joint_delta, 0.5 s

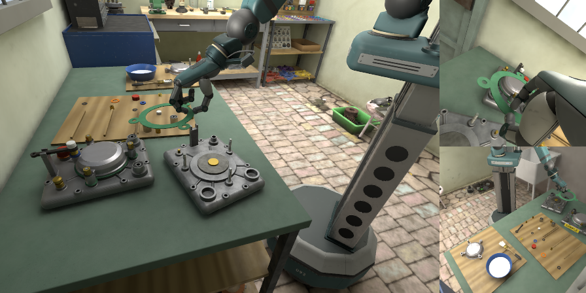R joints -58 53 87 -3 15, 407 599 968, -7 19 -98, 69 71 10, 3, tips 18 33 106, 18 58 108, 7 45 63. Torso joints 747. Base. Camera 72 994 1251, 42 -69 -59, -83 -55 6

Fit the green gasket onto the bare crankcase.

R502501499500499497t499503499i502493495m500500500 B369505456
